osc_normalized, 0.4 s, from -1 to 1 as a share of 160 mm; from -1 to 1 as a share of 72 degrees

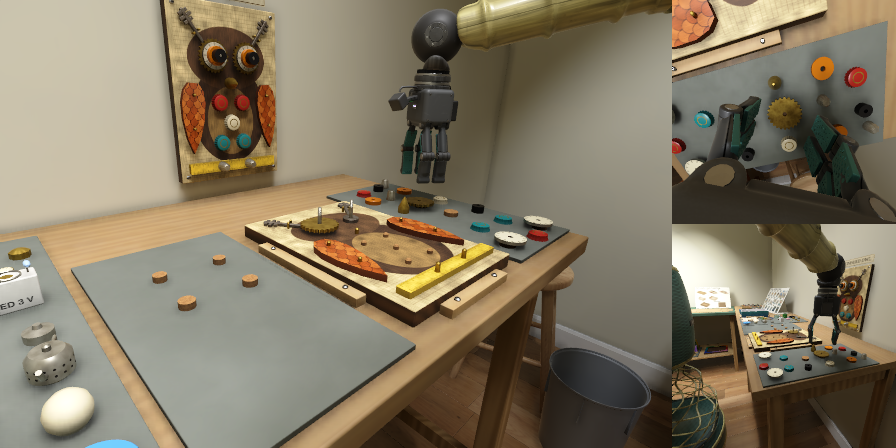R 715 -412 859, 0 1 -100, 86 -50 -1, 68. Camera 288 202 1008, 69 -64 -34, -67 -74 3

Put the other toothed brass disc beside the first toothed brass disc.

[-0.004, -0.017, -0.041, -0.002, -0.002, 0.004, -0.22]
